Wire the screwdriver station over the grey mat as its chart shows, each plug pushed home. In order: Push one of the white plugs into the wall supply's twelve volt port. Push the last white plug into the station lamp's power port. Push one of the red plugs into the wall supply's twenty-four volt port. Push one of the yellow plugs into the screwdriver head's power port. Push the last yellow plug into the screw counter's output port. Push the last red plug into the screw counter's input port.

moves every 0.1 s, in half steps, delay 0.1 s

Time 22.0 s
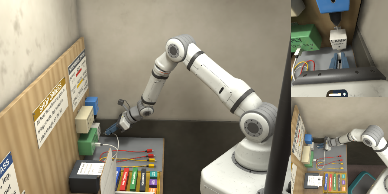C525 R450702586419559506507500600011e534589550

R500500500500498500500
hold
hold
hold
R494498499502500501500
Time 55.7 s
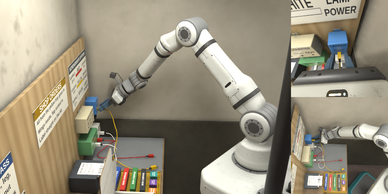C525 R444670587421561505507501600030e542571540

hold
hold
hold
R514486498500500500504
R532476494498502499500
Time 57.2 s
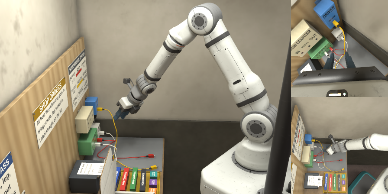C525 R468674567449582527571522567034e550555520

R528516471490548488500
R527516473492550489500
R524514474493552492500
R523514476491552491500
R523514476491550491500
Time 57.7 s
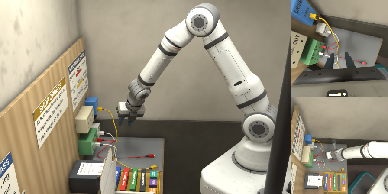C525 R475678559473588538595519525034e546555514

R523514476490550493500
R521514475490550493500
R523514476491550491500
R523514476494550490500
R523514476495550491500
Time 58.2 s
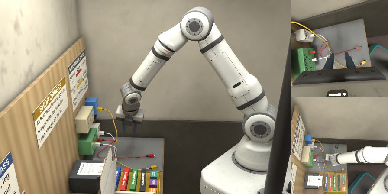C525 R481682553498593538597512477034e541558511

R525516472498552490500
R526516470501552489500
R527518468503550488500
R530518466505548485500
R536522462509548482500
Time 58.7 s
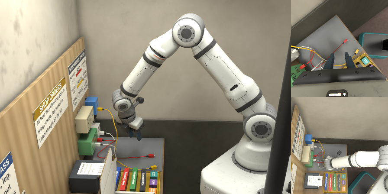C525 R489687544525591534576503435034e533564509

R539528457512546479500
R545534453514540476500
R549538450514532476500
R540534464511520481500
R526526479506512487500
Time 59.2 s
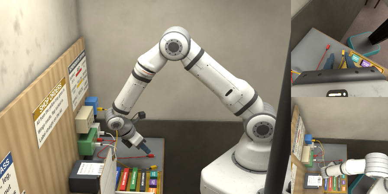C525 R500696533553579531551501414034e523574505

R513516491
R505506498
R503502499500500500500
R500500500
hold
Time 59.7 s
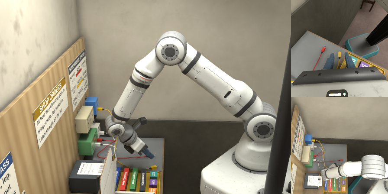C525 R502698531556577531548500412034e521576505

hold
hold
R510514507500504500486
R520532514499508502500
R520548514498510504500
R515554510498512504500
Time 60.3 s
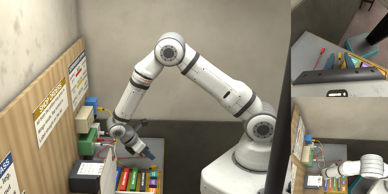C525 R504703533556578528545500411023e519579508

R511552505499510502500
R507546504499506502500
R504536502
R502524501
R500512500
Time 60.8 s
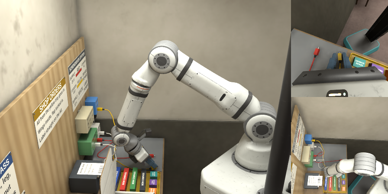C525 R507715535556579524539500408020e515586511

hold
hold
hold
R500500500500500500480
hold
hold
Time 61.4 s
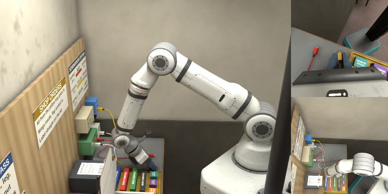C525 R507716535556579524539500408017e514587511

hold
hold
hold
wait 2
R496472509499494502500
R489446519499486506500
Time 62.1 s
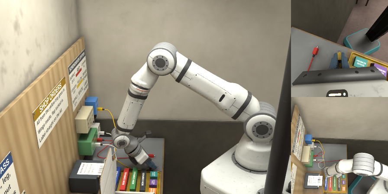C525 R506714535556579525541500409011e516585511

R479436525497472510500
R471438528497460512500
R468446524497454510500
R470454521498452508500
R472464517497450505500
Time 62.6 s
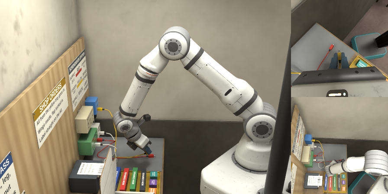C525 R499699542536585539570503429011e526571508

R474468516498450504500
R476472517499450502500
R475474514499450502500
R476476513501450503500
R478478514502450501500
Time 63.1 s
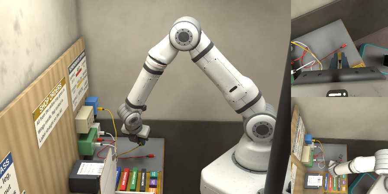C525 R492691546513585550595504469011e534563506

R479478512500450500500
R477480511500450500500
R477480511502450501500
R477480511501450503500
R474480512501450503500
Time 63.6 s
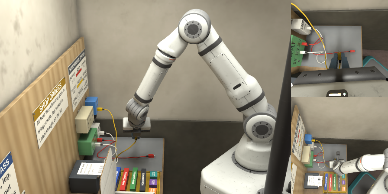C525 R486686549488585551599504516011e541557507

R476480513501450503500
R474480512501450503500
R474480512499450502500
R470478512497450501500
R467478513497450501500
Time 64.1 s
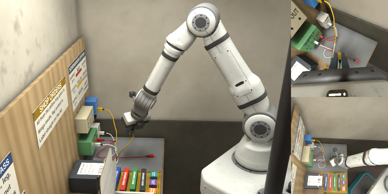C525 R478680553465585540580506560011e548554511

R466478515499452502500
R463478515499452502500
R461476516500450504500
R458476517502450505500
R450476520506450510500
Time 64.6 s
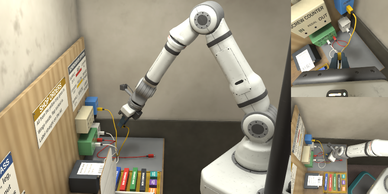C525 R468674557449584519544506589011e551554517

R440476522508452511500
R430478524511456510500
R429484523511462510500
R441492516508474506500
R461498507503488504500
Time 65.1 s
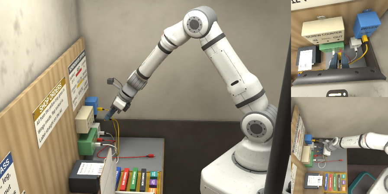C525 R451670562438578505508500600011e545560524

R479498503
hold
hold
R500500500
hold
hold
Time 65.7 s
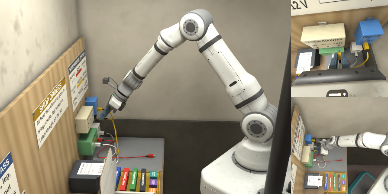C525 R449670563437578504507500600011e544561525

hold
R494498499501498498500
R487500500
R481500502
R481500502
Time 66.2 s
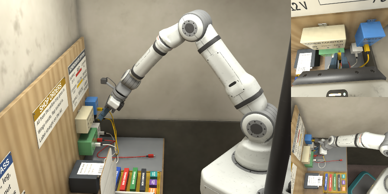C525 R446670563438578504506500600011e542562525

R484500501
R484498501
R486498502
R486498502
R484498501501500503500
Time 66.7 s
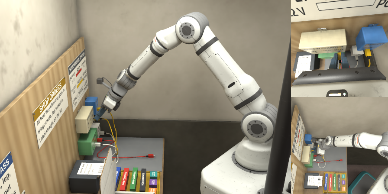C525 R443670563438579504506500600011e540564526

R479498501
R477498502
R477498502
R479498501
R481498502
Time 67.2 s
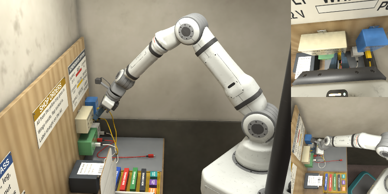C525 R441670563439579504506500600011e539565526

R488498501
R498498499
R503498499
hold
hold
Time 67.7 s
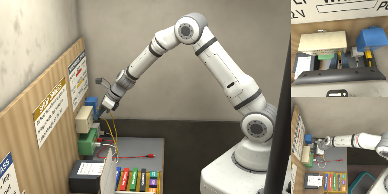C525 R441670563437578504506500600011e540564526

R504498500500498500519
hold
R504498500500500500500
hold
hold
